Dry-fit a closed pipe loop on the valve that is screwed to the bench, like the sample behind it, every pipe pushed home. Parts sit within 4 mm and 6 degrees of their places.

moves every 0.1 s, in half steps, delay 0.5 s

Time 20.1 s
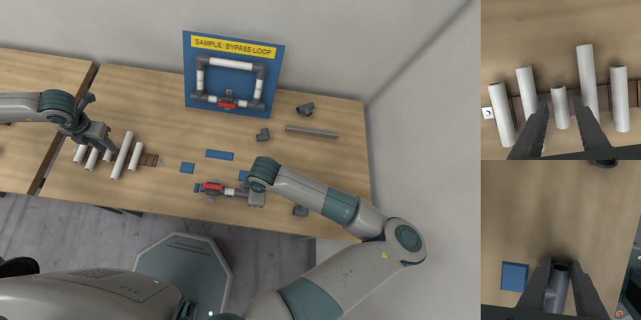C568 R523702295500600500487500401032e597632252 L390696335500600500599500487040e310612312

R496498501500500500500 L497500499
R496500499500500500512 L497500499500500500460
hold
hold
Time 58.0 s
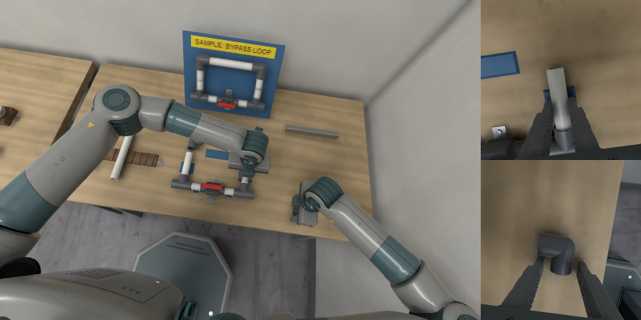C568 R561702281500600500482500402035e607622211 L517701313500600500599500487036e434619327

R496448506502494499500 L487444500
R494432515500486500500 L470426506
R493434523500472500500e500482525 L437428520498500501500
R492448532500462500500 L402444530494500500500
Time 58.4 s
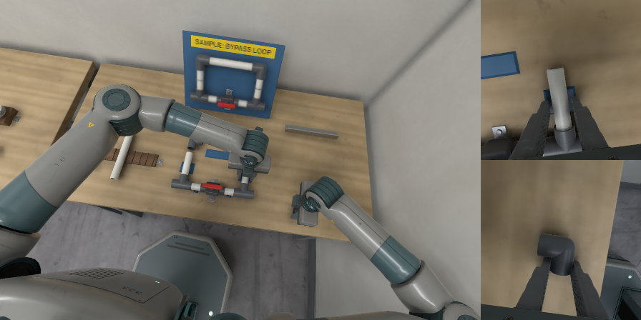C568 R561702281500600500482500402032e607622211 L517700313500600500599500487036e434619327

R491462541500454500500 L376466539492500501500
R489474546500450500500 L364482541490500501504
R489480548500448500500 L359492540490500501500e367494538
R490484550499448498500 L359498538491500503500
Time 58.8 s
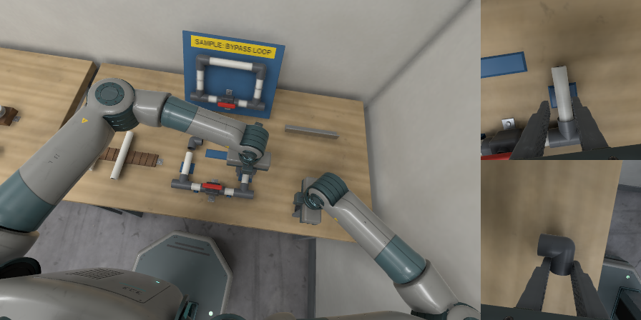C568 R561693283500600500488500401032e607620213 L514691314500600500599500486036e430613329

R490488550502450499500 L359500540491500503500
R491490552502450499500 L359500540491500503500
R489494553502450499500 L358500541490500501500
R491496552500450500500 L358500541490500501500
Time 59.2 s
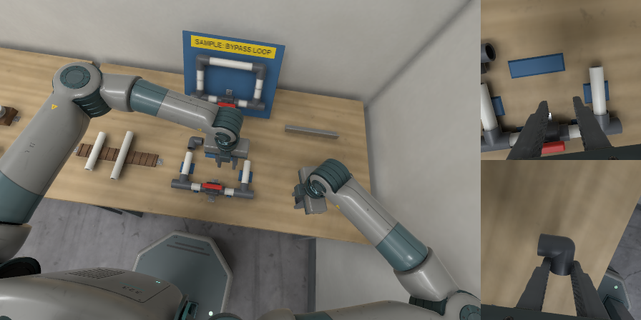C568 R560688290500600500514500401032e607619220 L494687321500600495599499487040e410610337

R489498553499448498500 L358500541490500501500
R491498552500448500500 L359500540491500503500
R491498552502448499500 L359500540491500503500e376502484
R491498552502450499500 L359500540491500503500e376502477
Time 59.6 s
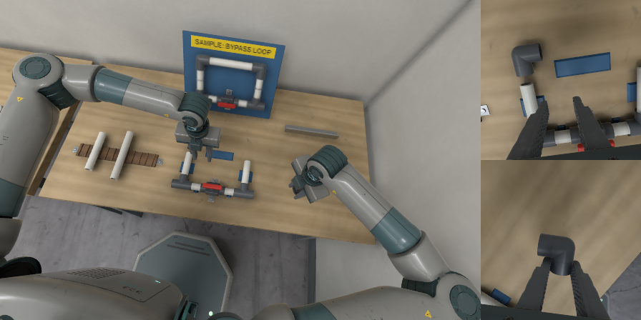C568 R559687299500600500541500409032e605620228 L472687327499600490599500487040e389611340

R488498551502450499500 L358500541490500501500e383502473
R488500551502450499500 L358502541492500501500e385506468
R489498553502450499500 L358502541492500501500e388504463
R491498552500448500500 L359502540492500503500
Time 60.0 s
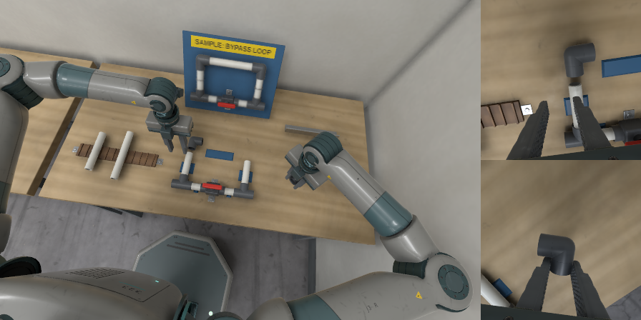C568 R557687307500600500565500424032e604621236 L450687334498599485599500487040e367612339

R491498552500448500500 L367500538492500503500
R491498552500450500500 L379500536492500503500
R490498550502452499500 L405500526
R490498544502456499500 L432500517494500502500
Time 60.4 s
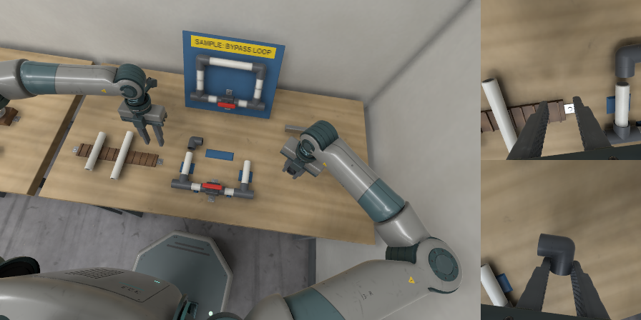C568 R556687315500600500583500445032e601621243 L428688341498598480599499487040e347612334

R493498534502466499500 L461498509
R495500523500476500500 L480498503
R496498514500486500500
R498498505
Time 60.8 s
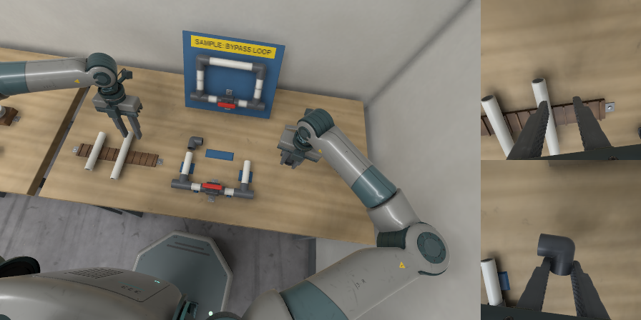C568 R555687324500600500595500470032e598622251 L409688347497597476599499487040e334613329

R498498501
hold
hold
hold
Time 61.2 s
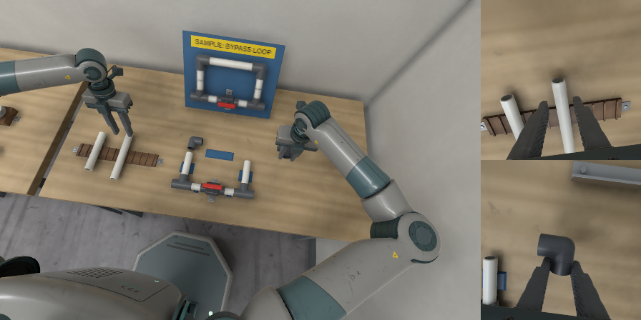C568 R554687329500600500599500485032e597622254 L404688349497597474599500487040e331614327

hold
L501498497
R501498497 L502498499
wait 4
L498512494
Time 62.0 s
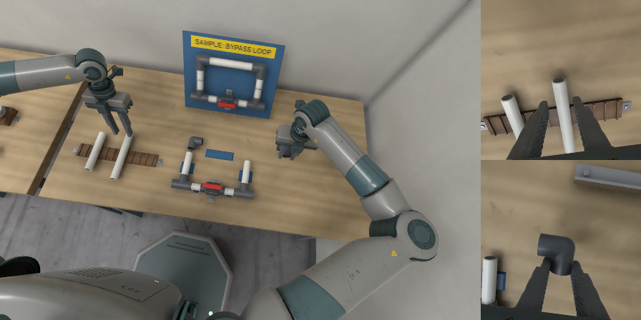C568 R554687329500600500599500487032e596622255 L404688349496597475599500487040e331613327

L499526490
L497542484
L496552482
L496552482e500520500
Re498494505 L497546484e500518500
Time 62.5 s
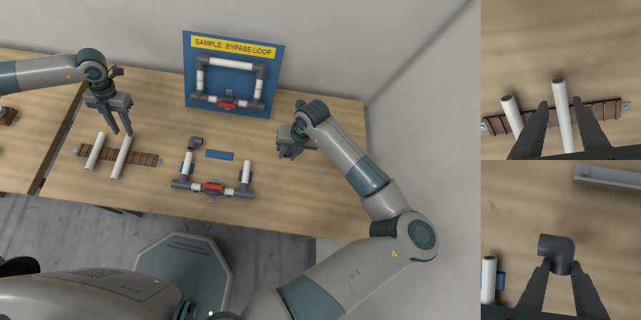C568 R554687329500600500599500486032e596622255 L404688349496597475599500487040e331614327

L499530490
hold
hold
hold
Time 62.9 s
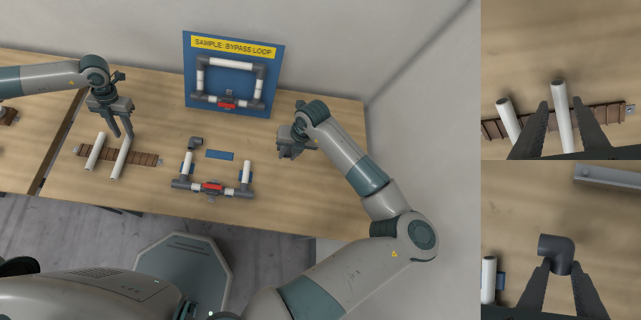C568 R554687329500600500599500486032e596622255 L404695347496597474599500487040e331617327

hold
L499498498502500499460
hold
hold
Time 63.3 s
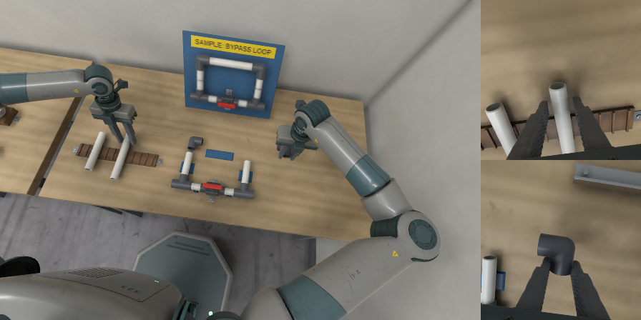C568 R554687329500600500599500486032e596621255 L404700346496597475599500487040e331619327

hold
R491496499 L499492498
R479496501 L499480498
R456496502 L506460498500498500500
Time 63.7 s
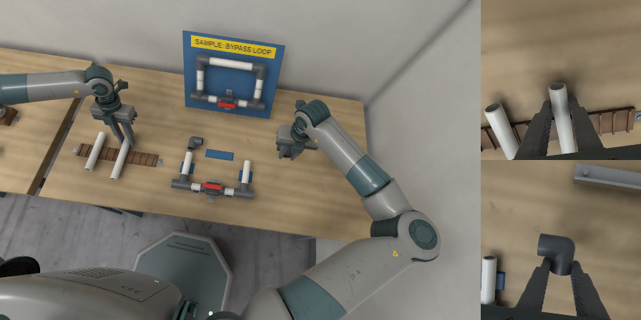C568 R554687329500600500599500486032e596621255 L404700346497597475599500487024e331619327

R428498506 L518438498500492500500
R408508511 L539430497500480500500
R404526510 L559440499500468500500
R419544509 L577456497498458501500
R444560504 L586472498497452499500
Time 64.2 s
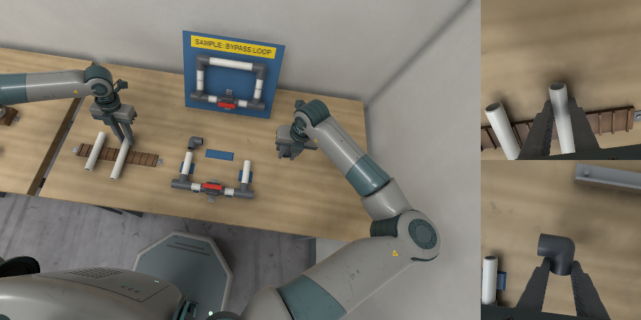C568 R553687329500600500599500486032e596621255 L404699346497597475599500487024e330618327

R471562502 L592482498499450498500e551492525
R487556498 L594490497499450498500e555494523
R495540498e492520507 L594494497500450500500
L594496497500450500500
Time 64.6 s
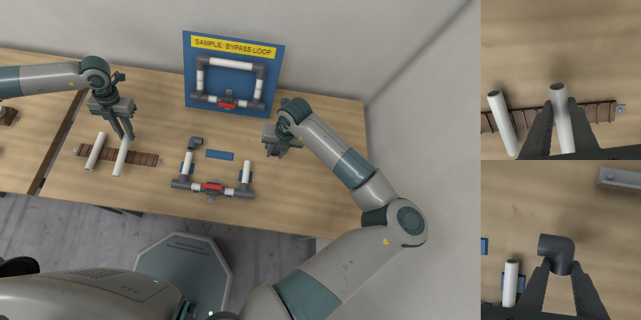C568 R541688331500600500599500486032e592623263 L409690345499597475600500495024e332614328

L593496500502450499500
L593498500502450499500
L593498500501450497500
R499498498 L593498500499448498500
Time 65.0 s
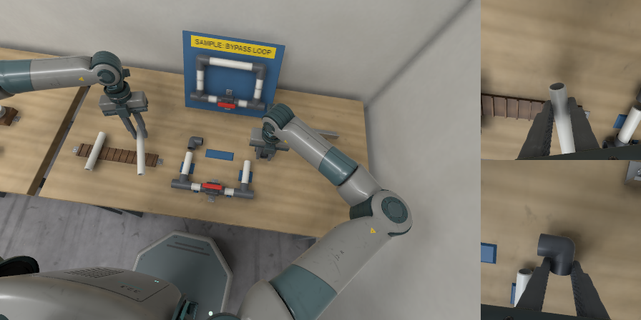C568 R534699332500600500599500486032e589629267 L425686345506597475597500525024e342612333

L593498500499450498500
L593498500500450500500
L591498500502450499500
L591498500502448499500
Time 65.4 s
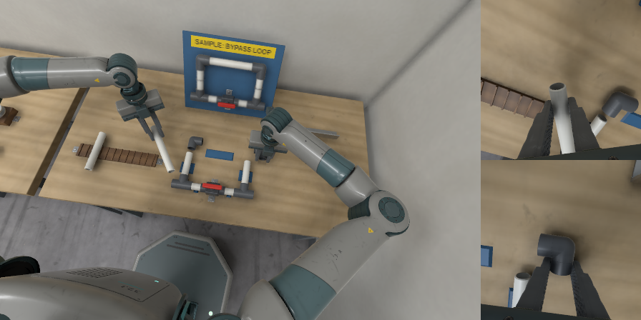C568 R534701332500600500599500486032e589629267 L438686345511597478588500547024e349611335

L591498500501448497500
L591498500499450498500
L591500500499450498500
L589504501500450500500e579494507
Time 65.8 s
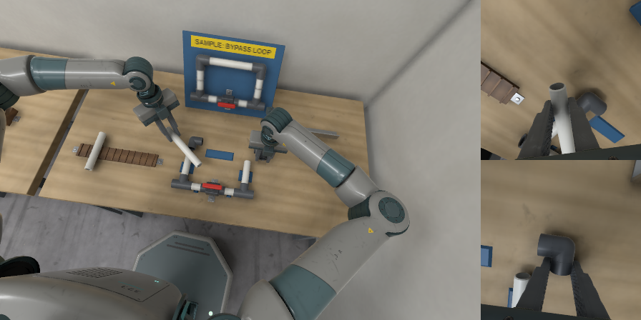C568 R534701332500600500599500486032e589629267 L453686346517597482572500569024e359612338

L587514500502450499500e578498505
L578524500502454499500e573502502
L561540500501462497500
L540554501501474497500
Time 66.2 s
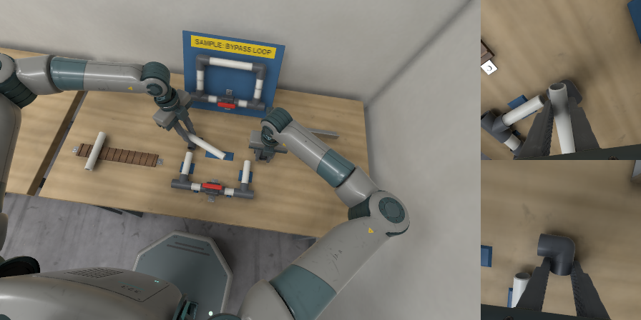C568 R534701332500600500599500486032e589629267 L467686346522597487550500587024e369611340

L521558499
L508554499
L501540497
L499522498500500500500
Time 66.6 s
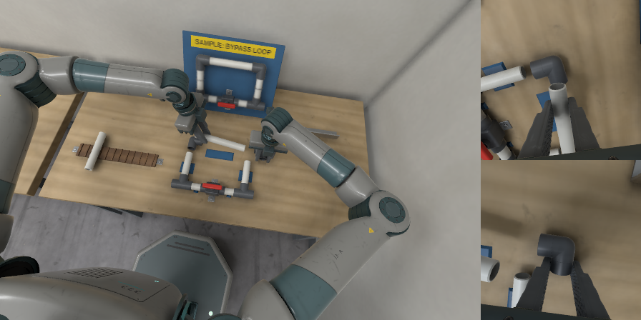C568 R534701332500600500599500486032e589629267 L481688346524597494525500597024e382610340

hold
hold
hold
hold
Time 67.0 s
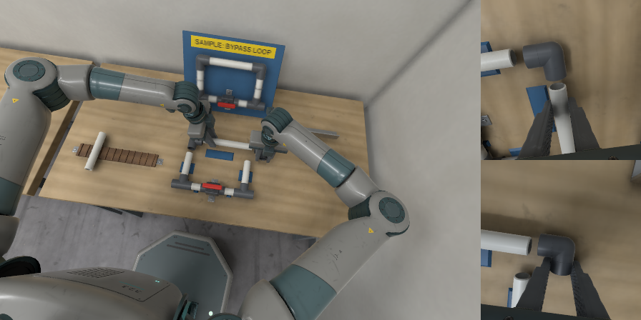C568 R534701332500600500599500486032e589629267 L487698346525597497514500599024e387616340

hold
hold
L496496499
R496496499
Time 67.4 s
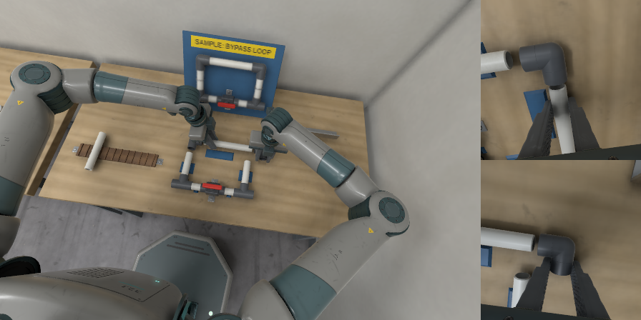C568 R534701332500600500599500486032e589629267 L487700346525597497514500599024e387617340

hold
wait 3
R492498501 L493500498
R484500501 L489502498
R477500502 L482502498
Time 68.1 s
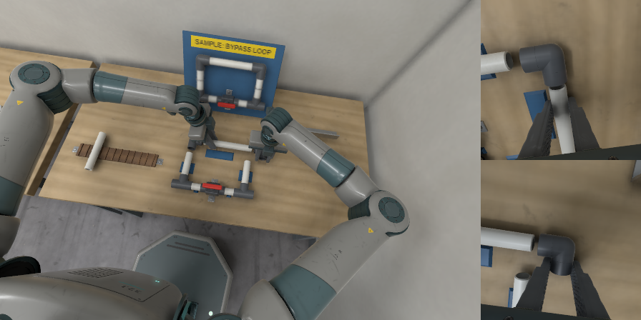C568 R534701332500600500599500486032e589629267 L487700346525597497514500599024e387617340

R473500501 L477502500499498498500
R471500502 L475500502
R469500502 L473498503
R470500504 L475498502
R472500504 L477498502
R473498503 L483498500
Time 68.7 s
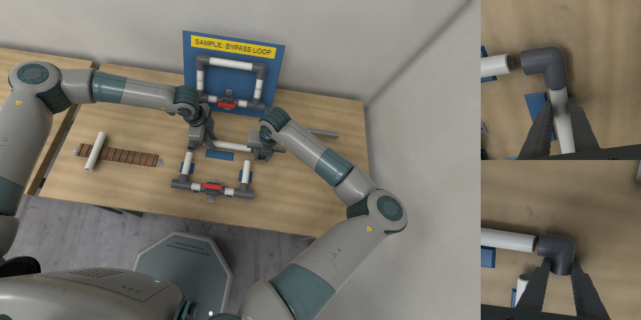C568 R532701332500600500599500487032e588629268 L485701346525597497514500599024e385617341

R473498501
R473498501
R473498501
R475498502
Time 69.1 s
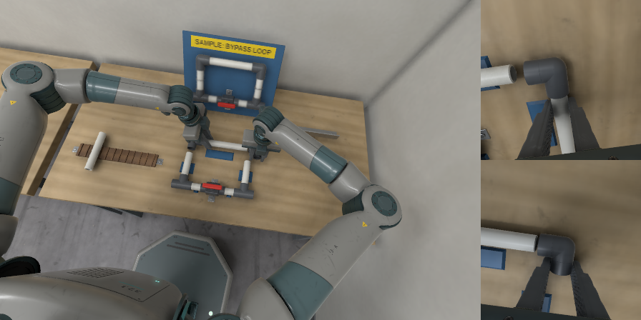C568 R527702333500600500599500487032e585630271 L482701347525597497513500599024e381617341

R475498502
hold
L497498499502500499522
hold
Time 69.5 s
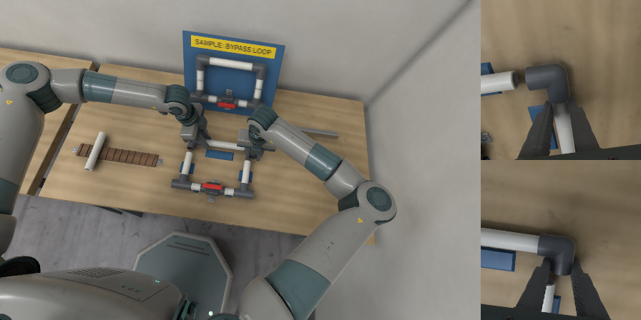C568 R523702333500600500599500486032e583631274 L480701347525597497513500599024e380617340

hold
hold
L497498499
L487498500
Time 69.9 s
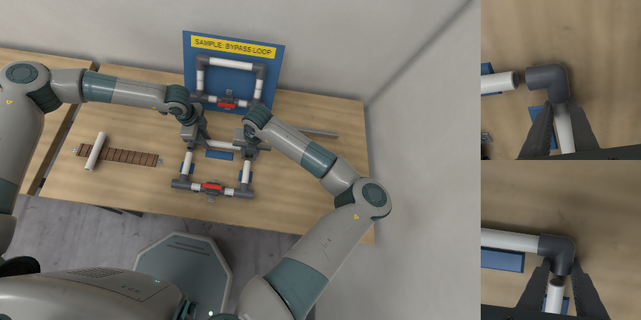C568 R520702334500600500599500487032e582631276 L480701347525597497513500599026e380617341

L477500502
L469500502
L467502503
L475500500
L485500499
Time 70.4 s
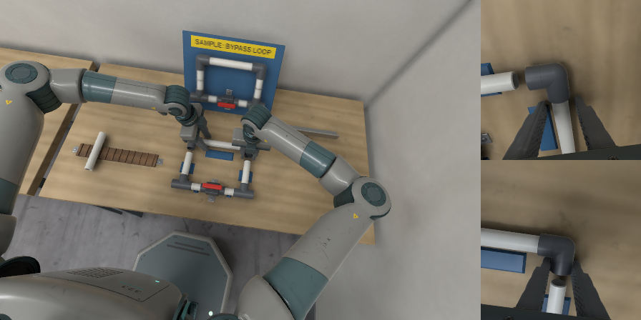C568 R520702334500600500599500486032e582631276 L480701347525597497513499599046e380617340

hold
hold
L497498499500500500460
L497498499500500500460
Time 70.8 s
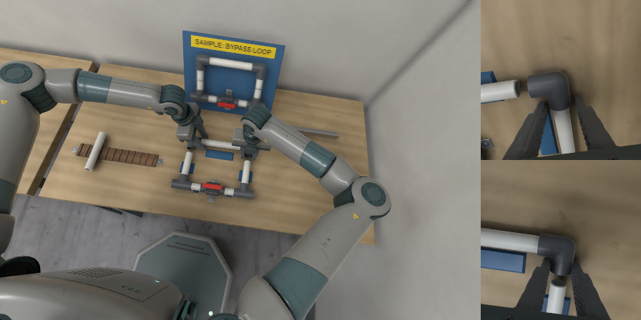C568 R520702334500600500599500486032e582631276 L476701348526597497513499599046e375617340

L497498499500500500460
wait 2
L499498498500500500490
L499498498500500500490
L499498498500500500490
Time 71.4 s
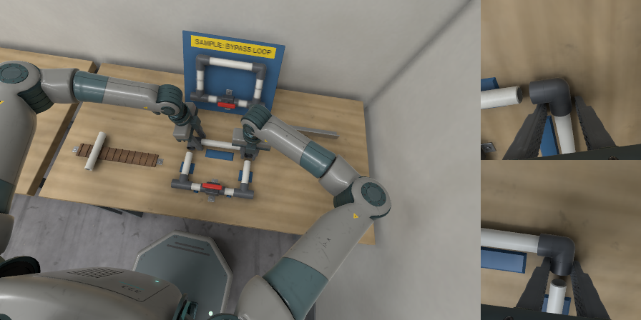C568 R520702334500600500599500487032e582631276 L474701348526597497513499599046e375617340

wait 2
R497498491 L497498492
R496498482 L497498486
R494498477500498500500 L497500480499502498500
R495500474 L497500478
R495500479 L497500480
R495500480 L497500480
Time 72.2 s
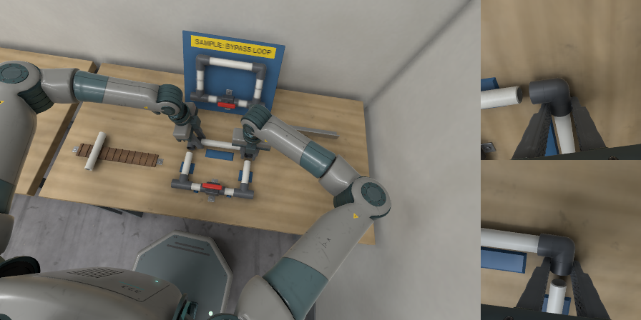C568 R520702334500600500599500486032e582631275 L474701348525597497513500599032e375617340

R495500485 L498500482
R495500485 L499500484
R496500482 L498500482
R495500480 L498500482
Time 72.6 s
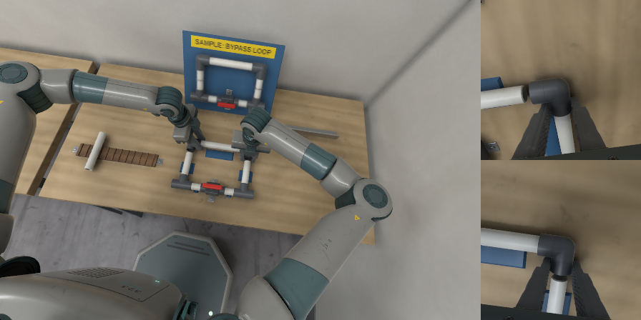C568 R520702331500600500599500486032e583631274 L474701346525597497514500599032e374617340

R495500480 L497500480
R495500480 L499500479
R496500482 L499500479
R497500484 L499500484
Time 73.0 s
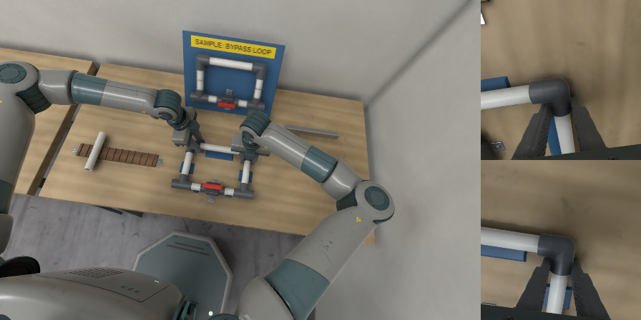C568 R519702328500600500599500487032e584631273 L474701343526597497514500599032e374617340

L500500487
R497500492 L499500492
hold
hold
